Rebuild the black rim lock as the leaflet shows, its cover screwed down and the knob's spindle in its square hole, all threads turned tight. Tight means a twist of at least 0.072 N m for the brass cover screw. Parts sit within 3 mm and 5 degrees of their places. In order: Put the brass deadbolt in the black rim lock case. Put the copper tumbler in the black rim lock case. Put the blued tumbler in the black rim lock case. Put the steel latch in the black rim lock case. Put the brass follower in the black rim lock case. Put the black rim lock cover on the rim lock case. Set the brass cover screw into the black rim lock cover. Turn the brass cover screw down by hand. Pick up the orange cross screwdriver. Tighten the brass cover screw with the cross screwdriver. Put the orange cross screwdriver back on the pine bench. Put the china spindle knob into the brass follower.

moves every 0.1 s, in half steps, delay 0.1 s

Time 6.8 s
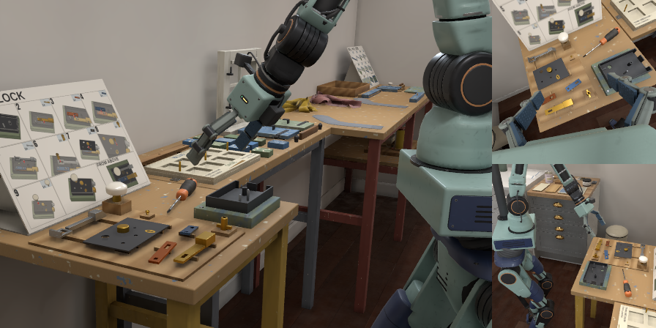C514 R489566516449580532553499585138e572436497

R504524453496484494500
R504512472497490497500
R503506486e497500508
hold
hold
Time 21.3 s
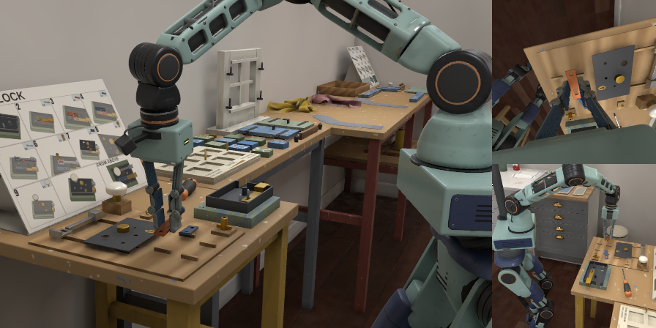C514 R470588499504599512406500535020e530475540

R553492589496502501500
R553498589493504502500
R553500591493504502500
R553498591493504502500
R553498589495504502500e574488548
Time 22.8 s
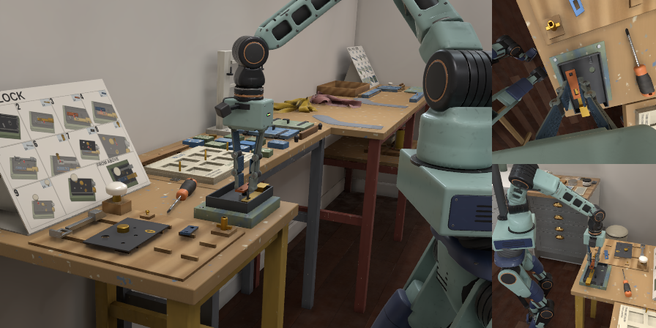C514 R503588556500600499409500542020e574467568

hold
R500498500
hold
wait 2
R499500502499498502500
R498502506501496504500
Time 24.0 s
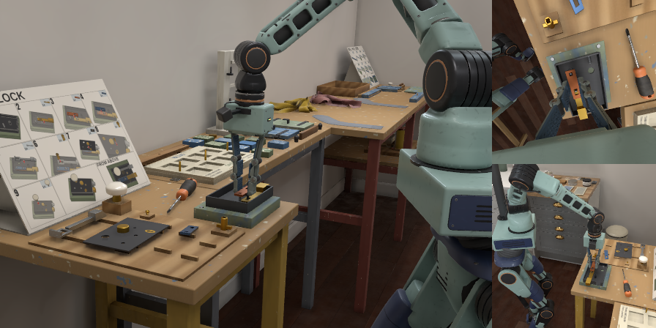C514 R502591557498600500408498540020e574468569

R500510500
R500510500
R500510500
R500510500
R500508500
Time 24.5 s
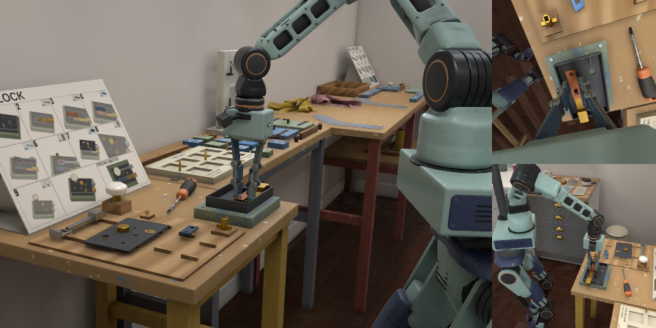C514 R502594557498600500408498540020e573469570

R500508500
R500510500
R500508500
R500500500
hold
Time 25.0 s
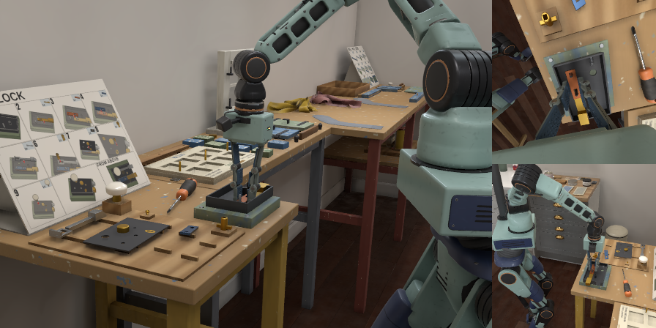C514 R502595557498600500408498540020e572470570

hold
hold
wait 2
R500500500500500500510
R500500500500500500504
R500494500
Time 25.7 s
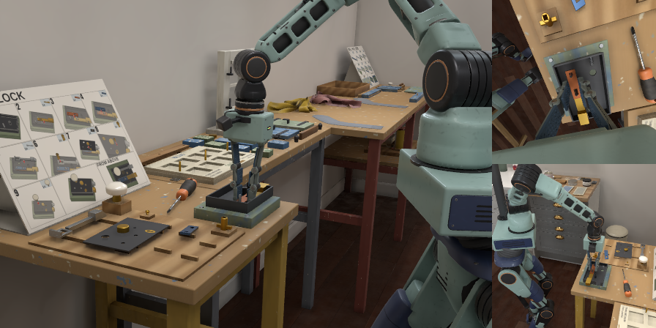C514 R502595557497600500408498540023e572470570

R500480500
R496464494
R483452477497496501500
R465452454495490502511
R447470434493486502500e472508496
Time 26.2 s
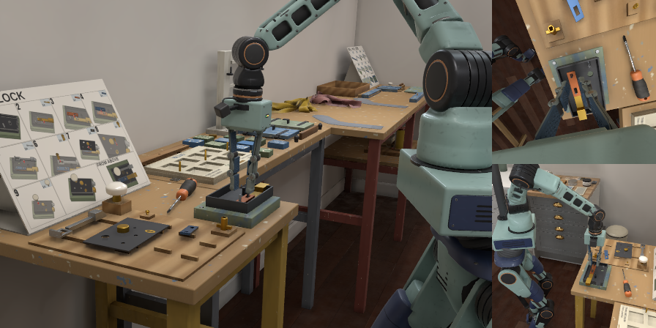C514 R500586553497600499407497538025e574467568

R437492420490484503500
R432500416488482504500
R434502417489482507500
R439508421491484507500
R447516434492486506500e449534499
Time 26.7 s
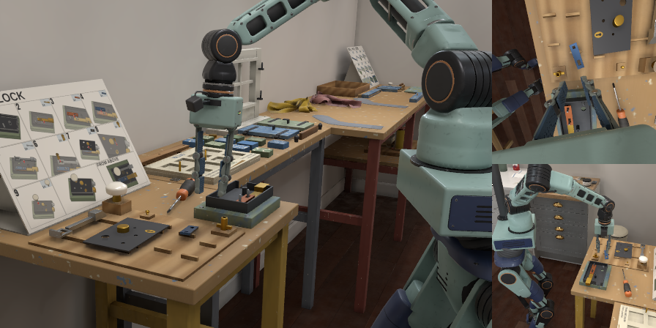C514 R483584532494599489403497523036e561472566

R464528453494490504500e459536502
R478536473497494503500
R489534488
R497522497
R502510501
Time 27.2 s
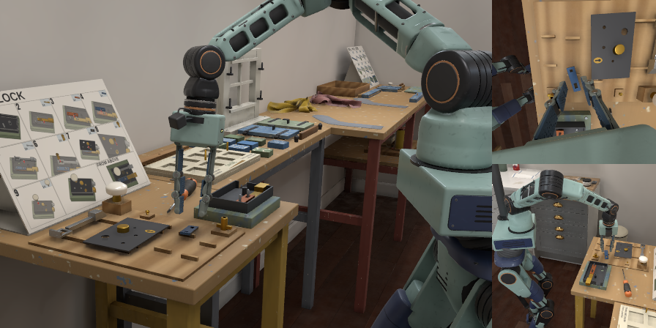C514 R476592522493599485401495516036e550480566

R502504501
hold
R500500500
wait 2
R498506499
R498514499497500501500
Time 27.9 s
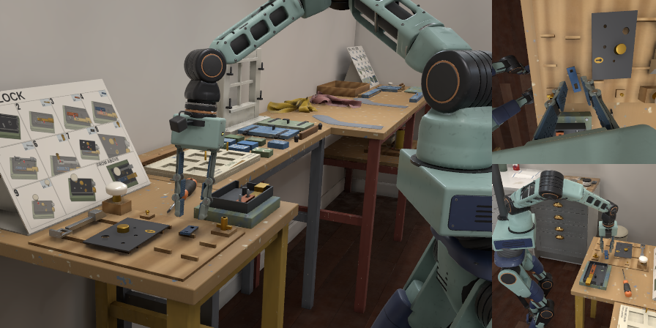C514 R476593522493599485402495517036e550480566

R498518499
R500518500
R499518497500498500500
R498518499498498499500
R498518499
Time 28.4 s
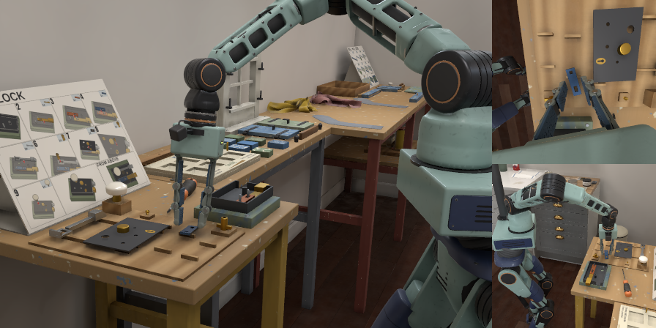C514 R476598522492598484401495516036e549483566

R501516498
R501510498
R500506500
hold
R500504500500500500474
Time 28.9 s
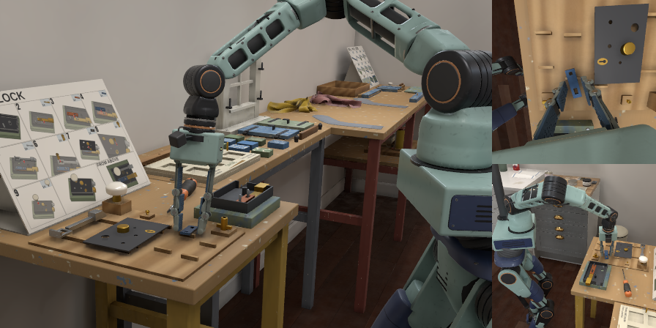C514 R475600522492598483401495516036e548485567

hold
hold
hold
hold
hold
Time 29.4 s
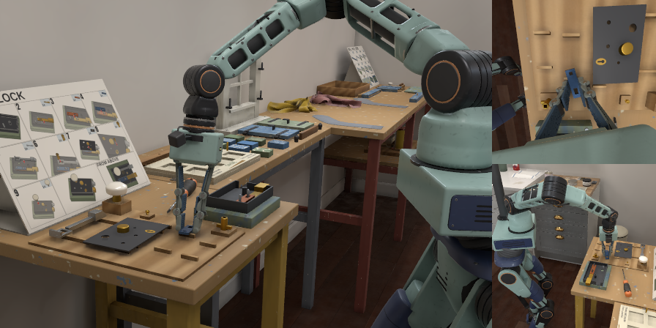C514 R475600522492598483401494516021e548485567

R503504499
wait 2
R503488499
R504470501
R509444512503504499500e524468498
R519430524506510496500e537456496
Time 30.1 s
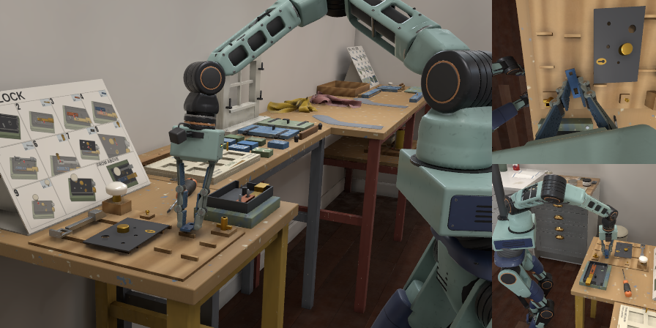C514 R475597522492598483401495516020e549483567

R540444550508514494500
R558468571509518493500
R565484585510520491500
R569494588510520491500
R564498582511518493500e549478505
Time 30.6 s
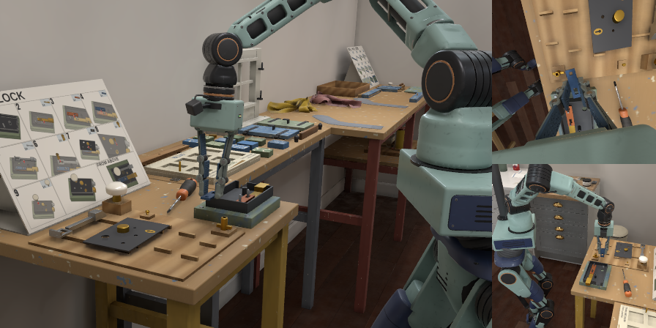C514 R489585539496600493405498531020e566469567

R559500574511514493500
R548502562508510494500
R536508547505508498500
R522514529
R511518512501502498500
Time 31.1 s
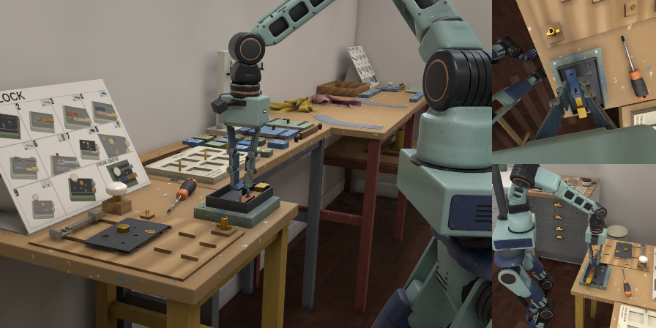C514 R501586555499600499409499541020e574466567

R503512503
hold
hold
hold
hold
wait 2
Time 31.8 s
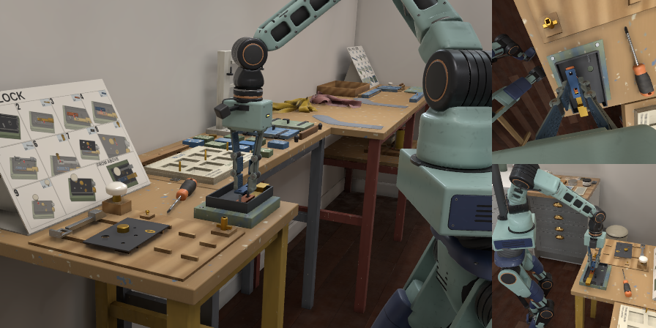C514 R502589557500600500409500541020e574467568

R500500500502498501500
R501502498501496504500
R501504498
R502506501
R500508500
R500510500502500501500
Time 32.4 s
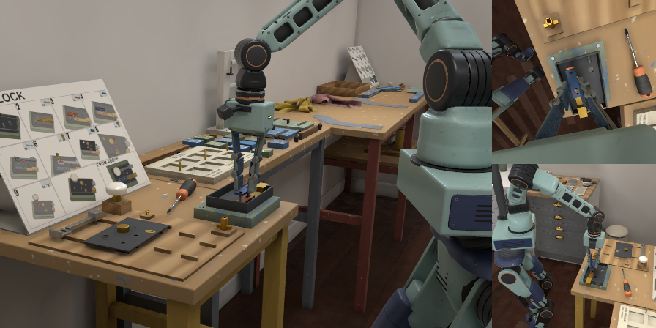C514 R503590557498600500408498540020e574467568

R500510500
R500510500
R500510500
R500510500
R500508500
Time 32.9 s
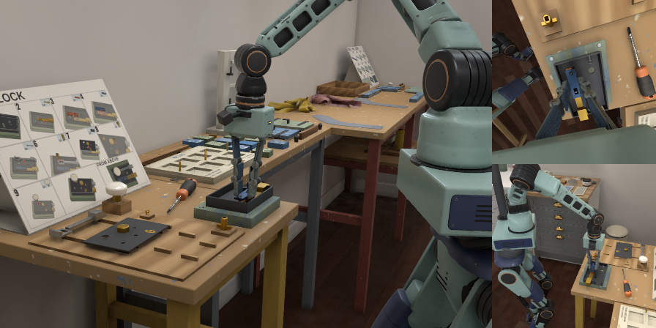C514 R502592557497600501408497540020e573468568

R500508500
R500508500
R500500500
hold
hold
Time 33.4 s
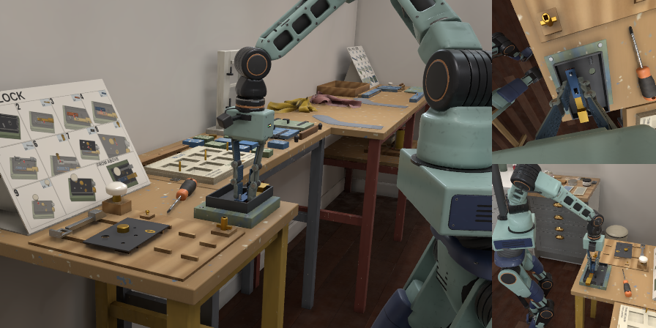C514 R502593557497600501408497540020e572468569

hold
hold
hold
R500500500500500500510
R500500500500500500504
hold
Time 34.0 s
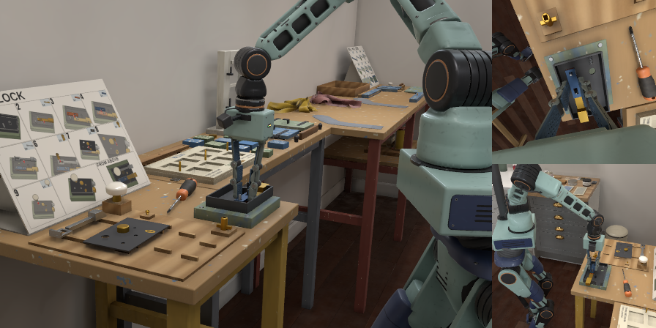C514 R502593557497600501408497540027e572468569

R500488500
R500470500
R487448495
R465434490500500500509
R434448483e467502491
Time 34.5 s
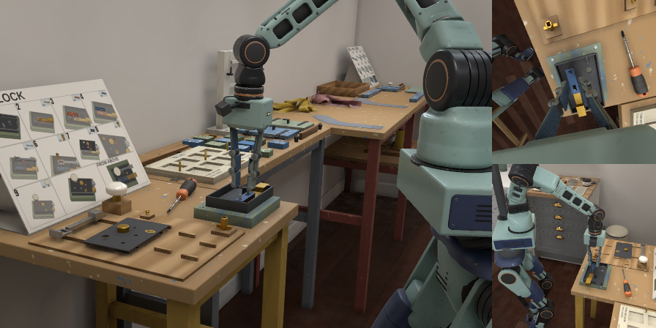C514 R500585556497600501408497540025e574465567

R408476478e435526498
R392494475501502498500e415540495
R391500472
R393500473500502500500
R393500473
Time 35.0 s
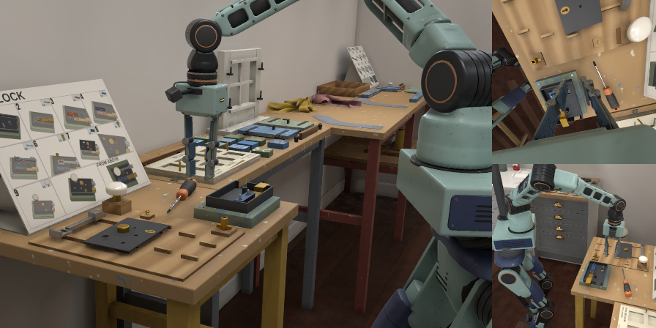C514 R472580549499600501409499541034e552474563

R395500473
R393500473e416554466
R392500475502502501500e415560457
R390502474e416566445
R397508474
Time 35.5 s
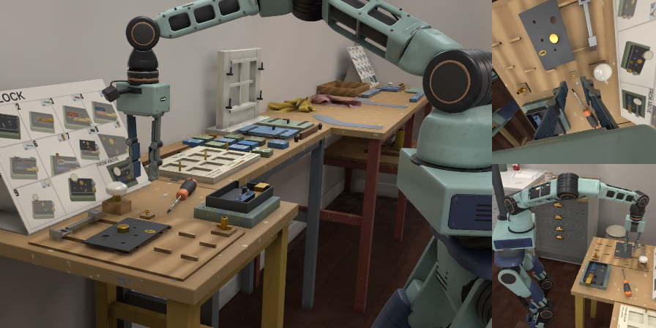C514 R446580542500600500409500542034e533486555

R406518477
R431532484
R458546492
R481544500
R493534502
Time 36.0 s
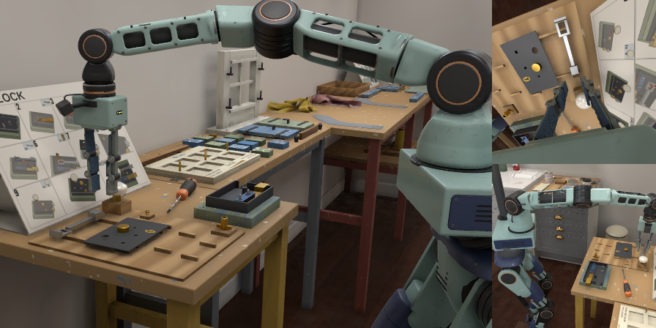C514 R427588537500600501409500542034e515505538

R497518501
hold
hold
hold
hold
R499508502
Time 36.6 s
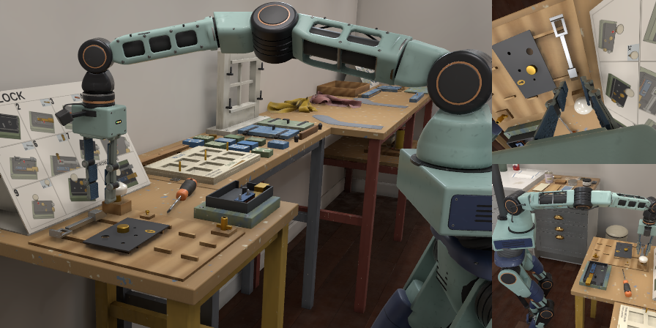C514 R427591538499600501409498542034e515507538

R499516502
R497522501
R498520499
R498520499497498501500
R497518501
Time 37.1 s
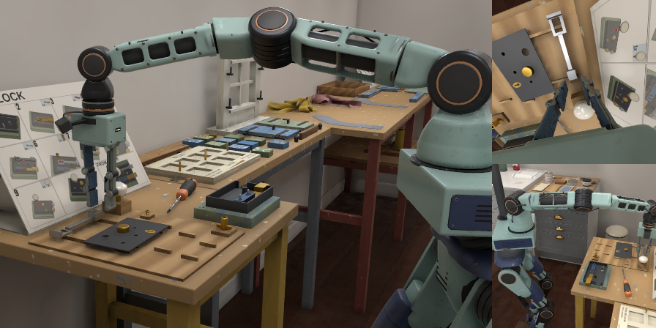C514 R427595538499600501409499542034e514509537

R499518502
R500518500
R500512500
hold
R500500500
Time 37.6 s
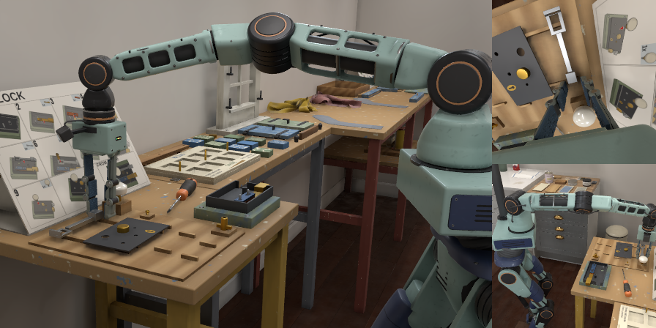C514 R426600538498600500409499541034e514512538

R499500502500500500476
hold
hold
hold
hold
hold
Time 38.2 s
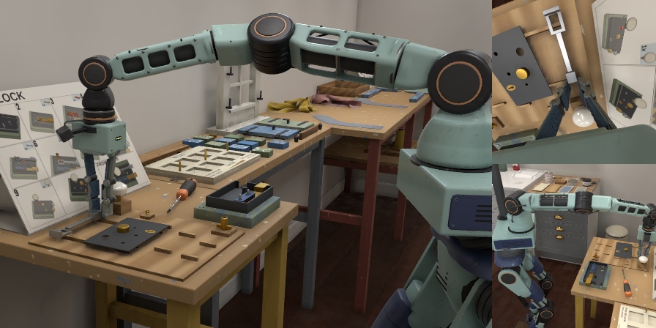C514 R426600538498600500409499541020e514512538

hold
hold
R501488498
R500470500
R503444503
R513428507
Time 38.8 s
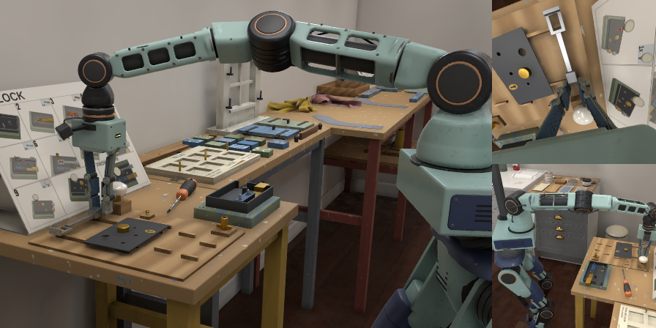C514 R426595538499600500409499541019e514508538

R537430522e537440545
R561446538e557436567
R577470551e569436573
R587488554e573446570
R591500555499500497500e573456564
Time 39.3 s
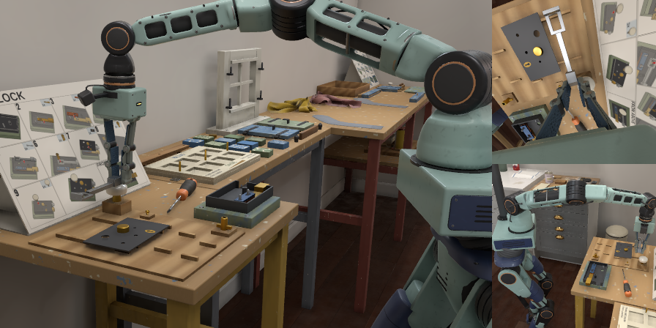C514 R440582547498600501409498541019e530491554

R590500557e572462555
R588498557e573464547
R587498554e573468541
R589500555e574470537
R587500554e572472532
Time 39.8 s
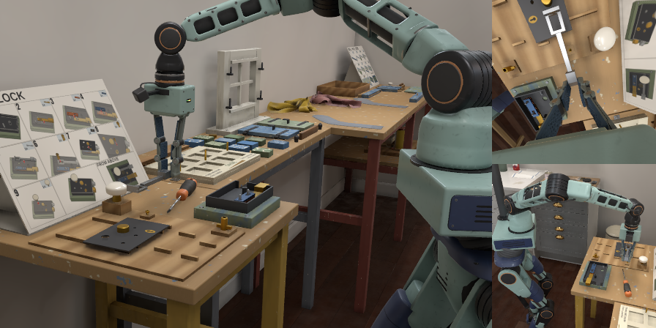C514 R464582562498600501409498541019e550481566

R588500557e573474528
R588498557499500497500e572478523
R587498554e572480519
R588500552e571482516
R582504550e565486514
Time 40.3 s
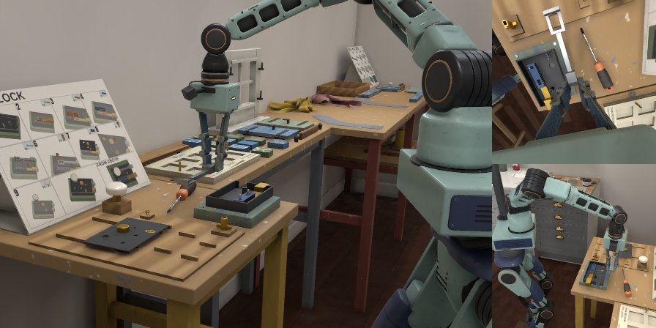C514 R485582576499600500409499541019e566476572

R571510544e555494511
R554520534e536502511
R536530523e519510511
R518530510e505512510
R505522504
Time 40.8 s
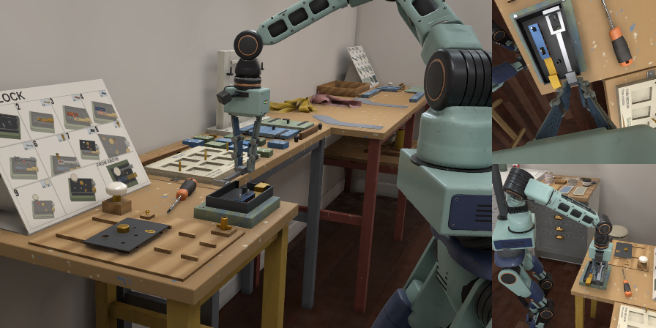C514 R503588587500600500409500541019e580475576

R500512500
hold
hold
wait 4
R499500502
R497502503497500501500
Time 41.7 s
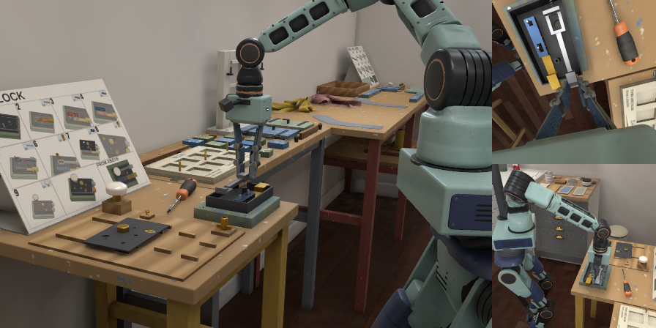C514 R503590587499600500409499541019e579476576

R497504501
R499506502
R500508500
R500510500
R500510500
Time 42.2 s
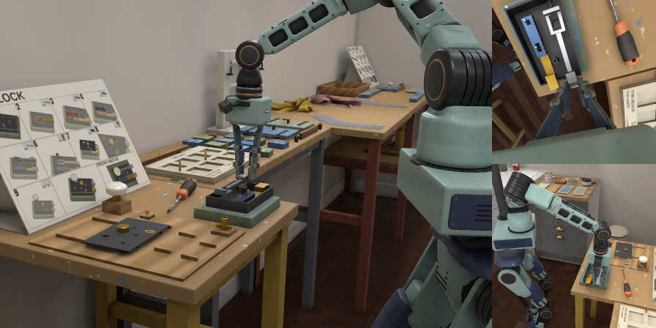C514 R502592588499600499409499541019e579478577

R500510500
R500510500
R500510500
R500510500
R500510500
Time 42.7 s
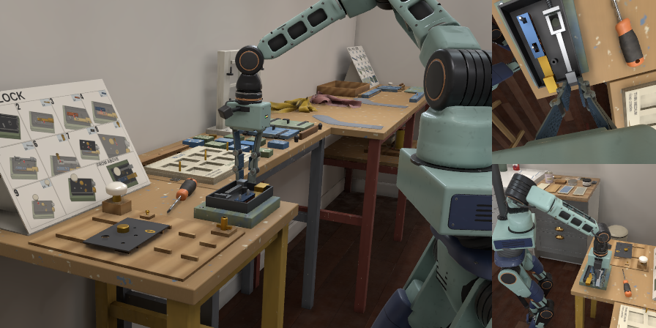C514 R502594587499600499409499541019e578479577

R502506501
R500504500
hold
R500500500
hold
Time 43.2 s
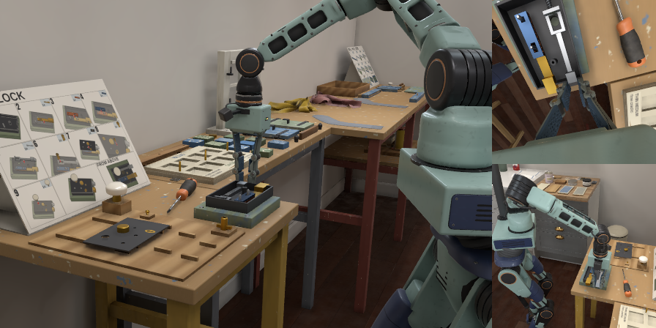C514 R502595587499600499409499541019e578479578

hold
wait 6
R500500500500498500510
R500500500500498500507
hold
hold
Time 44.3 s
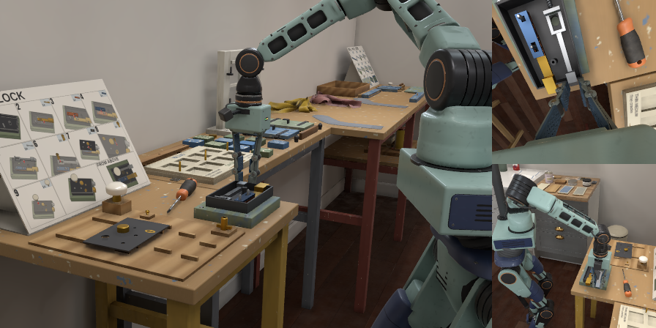C514 R502595587499600500408499540027e578479578

R500498500
R500484500
R501466496500504500500
R498452480503516503500
R495446460506530506500
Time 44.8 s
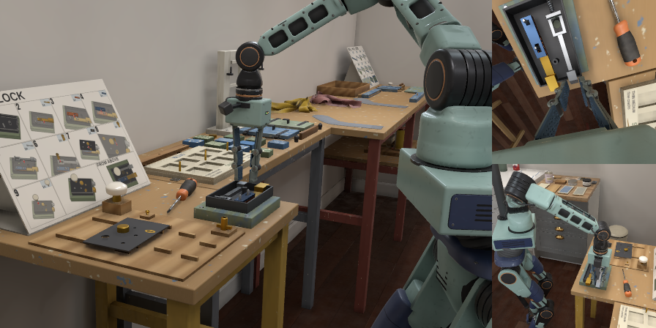C514 R502591587499600500410499543027e578477577

R491460442511546510500
R489484430512558513500e481434440
R489498430510562514500
R489500435509562516500
R489498437508562520500
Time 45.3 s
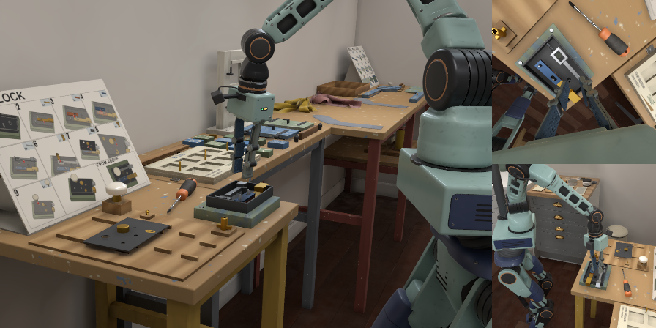C514 R500584570490599512441485579027e576460562

R490498439507562522500
R490498444507562524500e462460421
R490498444506560525500e463468423
R490500445503558527500e465476424
R490500445503558529500e465482424
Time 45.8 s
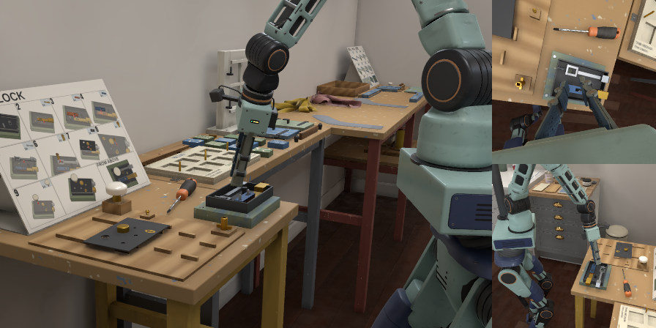C514 R498584554480595526496473596027e565447540

R492498446500556530500
R490498444499556532500
R492500440499556534500
R489500435498556535500
R488500432496552535500
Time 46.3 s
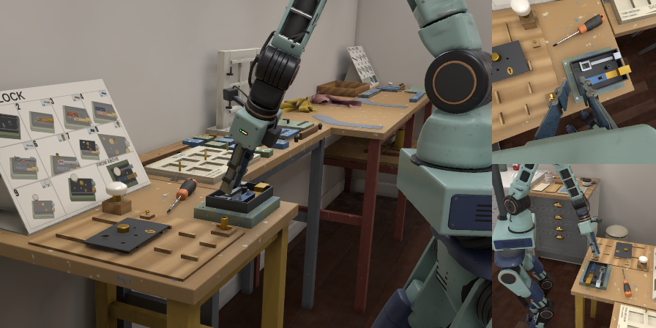C514 R496584537471587540556482581027e555445523

R488502432495548532500
R490510439494538528500
R490516450496528522500
R493520472497518514500
R494522492
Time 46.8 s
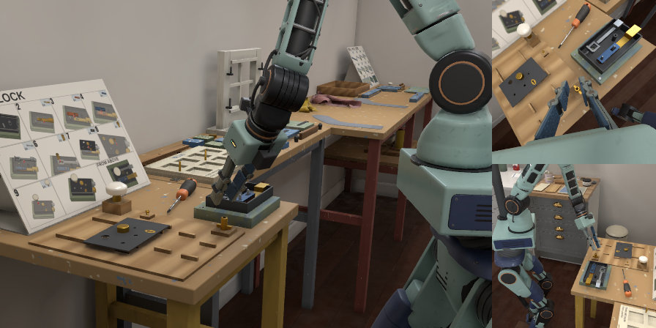C514 R494587522466581547581500559027e544451518

R497516501499502502500
hold
hold
hold
hold
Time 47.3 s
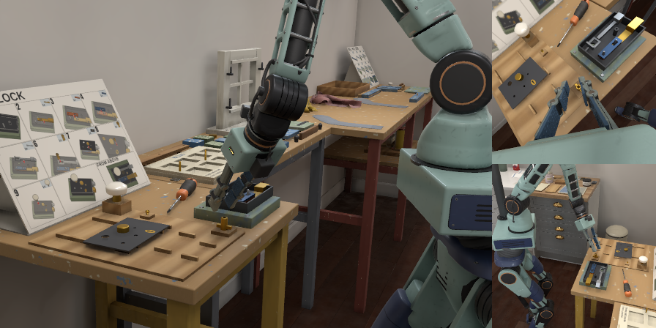C514 R493589523466581548581500558027e542453518

R501508503
R502514505498498499500e491510514
R504518506499496497500e490512516
R504518506499496497500
R502518505499496497500
R501518504
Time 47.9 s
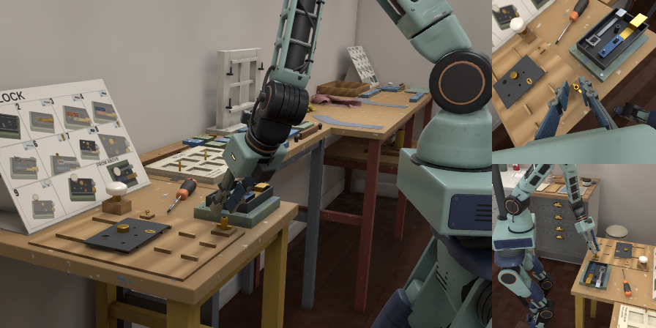C514 R494593524466582546580500560027e539455521

R501518504498498499500
R499516504
R499510504
R497506501
hold
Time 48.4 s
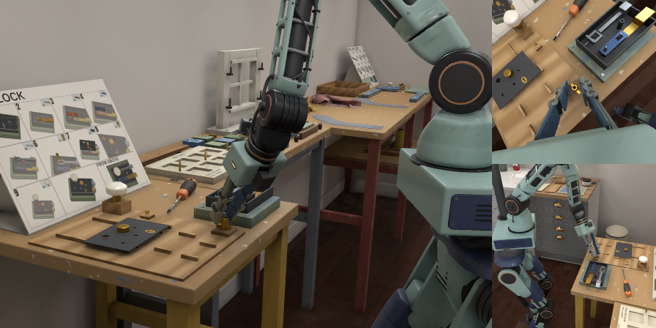C514 R494597525466583545579500561027e537458523

hold
R500500500500500500474
hold
hold
hold
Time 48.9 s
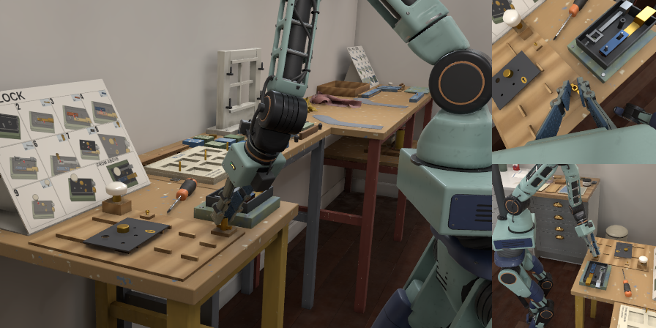C514 R494597525466583545579500561013e537458523

hold
hold
hold
hold
R503488499
R502472501
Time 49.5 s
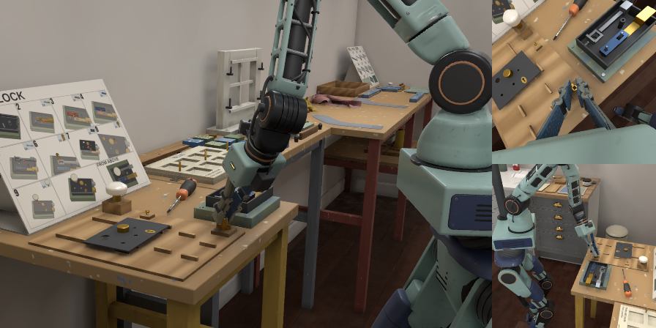C514 R494597525466583545579500561013e537458523

R501452504
R499438515500502500500
R498440542
R496454571502502501500
R492474588502504501500
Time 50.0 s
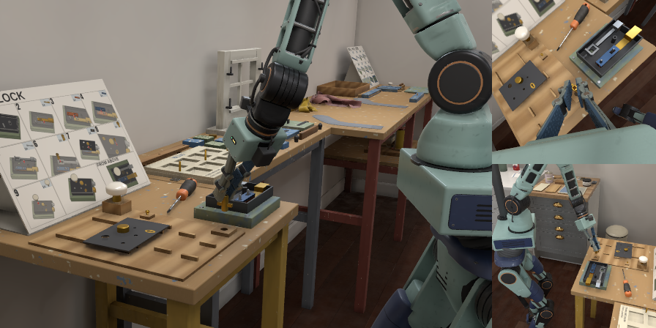C514 R494584529466582545580500561013e549448520

R493490593502504501500
R491498590
R495504581501502503500
R495510562
R495516543502502501500
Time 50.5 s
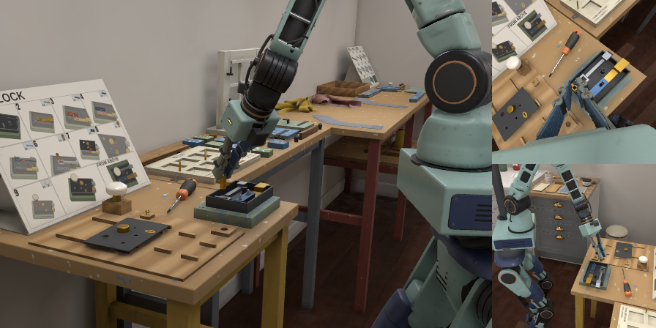C514 R491582554466582546581501558013e555447529

R498520525
R499518510502500501500
R500510500
R501504498
hold
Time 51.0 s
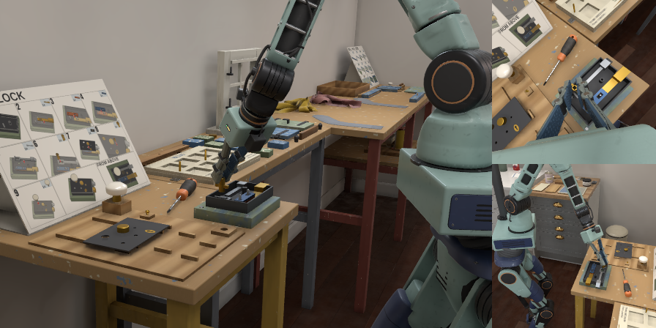C514 R491586558466581547581500558013e553450532

R500500500
hold
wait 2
R500502500498500499500
R502506501496498499500
R504510501496498499500
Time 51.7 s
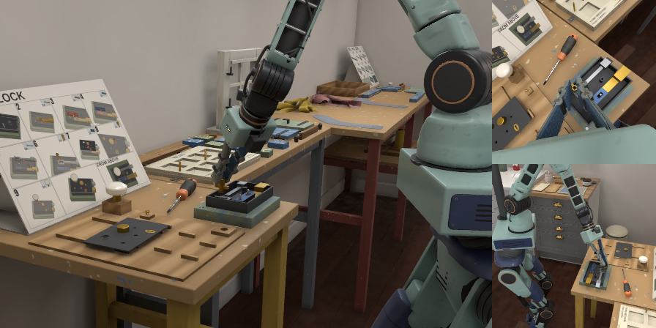C514 R491586558466582547581501558013e553450532

R504512501
R502512501
R502510501
R500510500
R500510500
